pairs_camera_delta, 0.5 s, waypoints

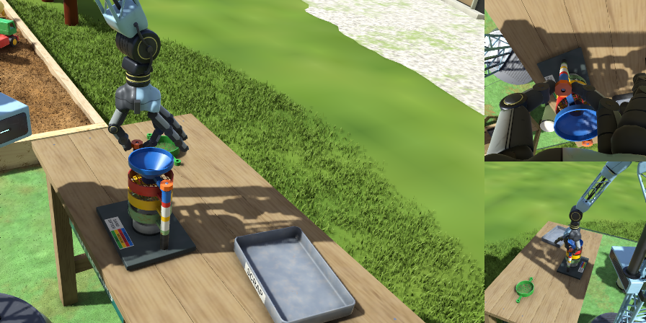R -279 -48 1305, -11 85 52, 98 2 17, 24, tips 0 -28 175, 30 121 160, 0 19 176, -30 121 160. Base. Camera 1652, 12 -85 -52

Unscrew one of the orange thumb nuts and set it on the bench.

position x=+0 y=+1 z=-1 rotation rx=+6.7 ry=-51.2 rz=-31.2 grip=-16 thumb thumb_x=+0 thumb_y=+14 thumb_z=-5 index index_x=+0 index_y=-13 index_z=+9 middle middle_x=+0 middle_y=-19 middle_z=-7 ring ring_x=+0 ring_y=-13 ring_z=+9 | base forward=+0 left=+0 turn_left=+0.0
